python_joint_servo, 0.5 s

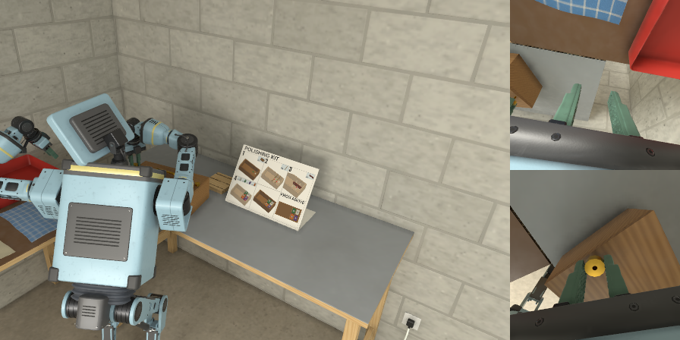R joints 139 0 -87 78 105 -96 -151, 484 70 147, 1 0 -100, 76 -65 0, 26. L joints 146 97 -75 121 111 -95 -1, 377 431 220, 42 -26 -87, 52 85 0, 39. Torso joints 333. Base. Camera -1288 -626 1137, 88 4 -48, 8 -100 6
right.servo_j([2.423, 0.004, -1.519, 1.358, 1.839, -1.678, -2.628])
right.gripper.move(0.026)
left.servo_j([2.554, 1.693, -1.303, 2.119, 1.936, -1.658, -0.016])
left.gripper.move(0.039)
torso.move(0.333)
base.move(0.000, 0.000, 0.000)

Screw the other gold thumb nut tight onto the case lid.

right.servo_j([2.410, 0.007, -1.524, 1.369, 1.828, -1.669, -2.623])
right.gripper.move(0.000)
